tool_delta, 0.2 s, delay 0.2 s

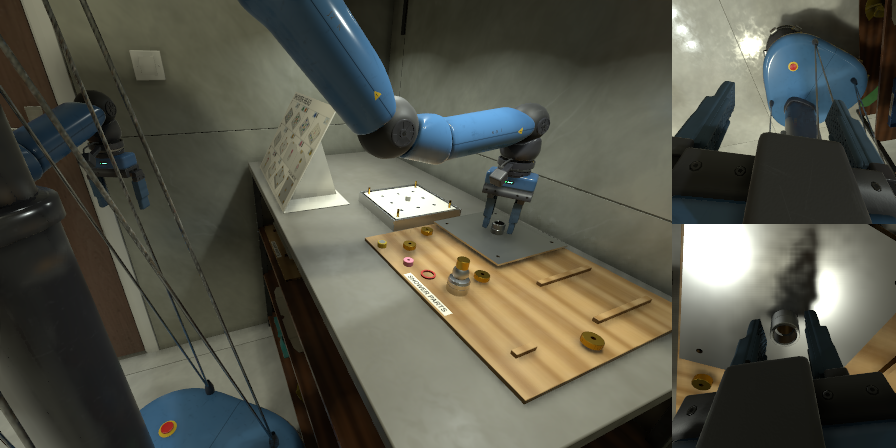R 374 335 660, -1 100 0, 83 0 -56, 41. L -527 331 752, 0 100 0, 100 0 -9, 94. Base. Camera 377, 1 46 89, 100 -1 0

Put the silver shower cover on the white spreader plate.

R500500505500500500500 L500500500 B500500500
